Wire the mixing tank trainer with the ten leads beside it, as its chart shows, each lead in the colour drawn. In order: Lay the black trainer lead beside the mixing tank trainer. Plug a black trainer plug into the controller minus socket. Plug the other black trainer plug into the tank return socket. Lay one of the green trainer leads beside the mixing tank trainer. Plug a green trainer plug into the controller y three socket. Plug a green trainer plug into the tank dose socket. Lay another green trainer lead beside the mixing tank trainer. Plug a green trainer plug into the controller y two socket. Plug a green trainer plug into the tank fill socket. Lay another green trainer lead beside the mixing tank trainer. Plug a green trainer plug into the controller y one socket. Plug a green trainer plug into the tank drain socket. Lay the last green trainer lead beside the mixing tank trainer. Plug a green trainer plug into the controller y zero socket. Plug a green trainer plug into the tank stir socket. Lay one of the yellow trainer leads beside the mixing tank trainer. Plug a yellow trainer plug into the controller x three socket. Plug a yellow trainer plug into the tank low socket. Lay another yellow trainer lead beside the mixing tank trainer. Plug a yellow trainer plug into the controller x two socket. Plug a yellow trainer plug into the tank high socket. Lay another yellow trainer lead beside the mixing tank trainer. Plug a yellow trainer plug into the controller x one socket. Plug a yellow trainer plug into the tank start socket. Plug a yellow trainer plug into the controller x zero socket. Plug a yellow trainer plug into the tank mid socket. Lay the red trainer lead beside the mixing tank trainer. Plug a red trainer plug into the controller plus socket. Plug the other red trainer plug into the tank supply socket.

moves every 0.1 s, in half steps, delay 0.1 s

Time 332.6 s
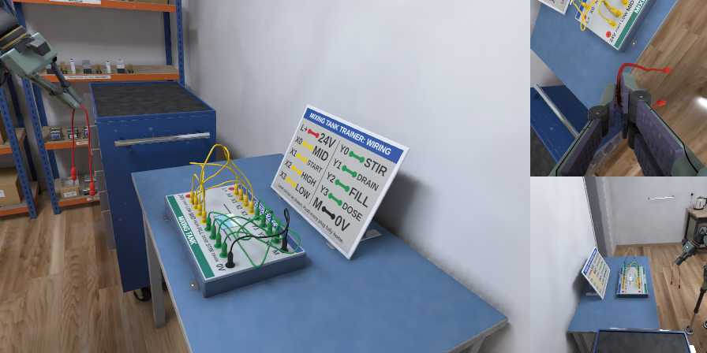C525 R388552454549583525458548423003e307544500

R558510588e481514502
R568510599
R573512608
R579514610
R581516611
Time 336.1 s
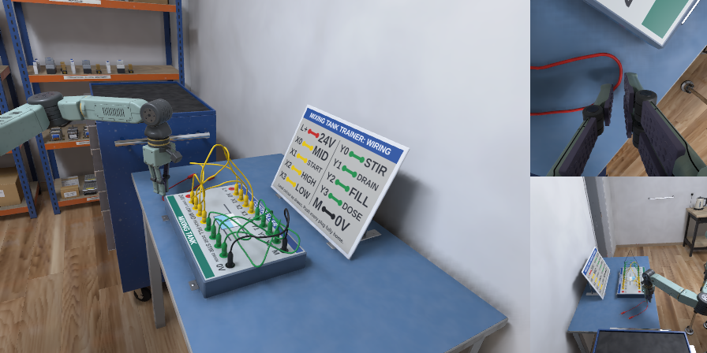C525 R427628492500600500445500417016e339575511

hold
hold
hold
hold
R504486505
R510474513500502500500
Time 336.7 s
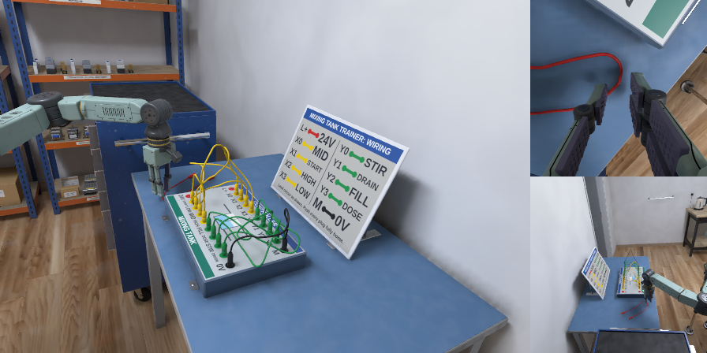C525 R427628492500600500445500417026e339575511

R524470531502518499500
R536474547504536500500
R542480551506552499500
R539486548508562499500
R535490546511566500500
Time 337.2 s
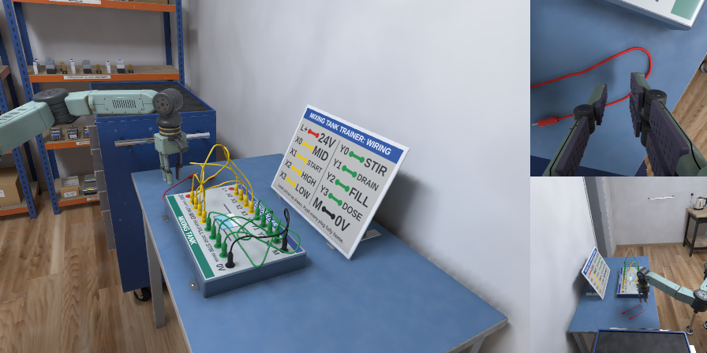C525 R433621501500600502427502432026e344572510

R535492546512566501500
R537494545512568501500
R535494546512568503500
R535494546512566503500
R537496545513566505500
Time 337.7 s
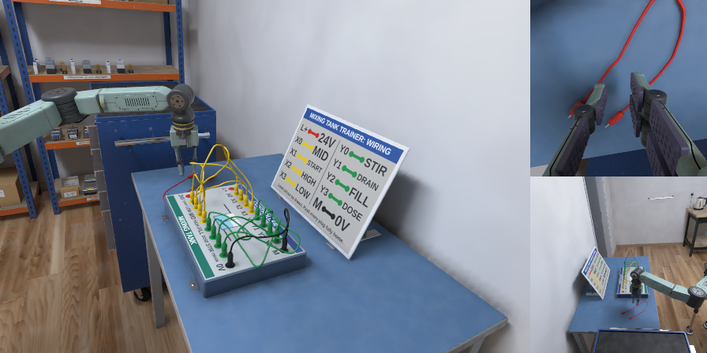C525 R444619514503599512400504493026e351570508

R536498547513566505500
R538500547512566508500
R540504550512558508500
R540510550511548506500
R529520537506530504500
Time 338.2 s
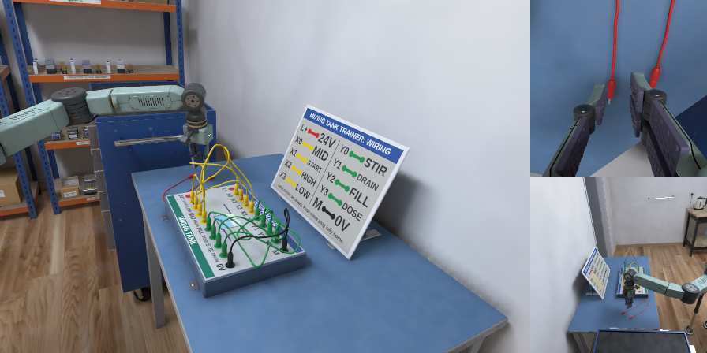C525 R454619527505598519412495548026e360570505

R518526521
R507518510
hold
R500500500
hold
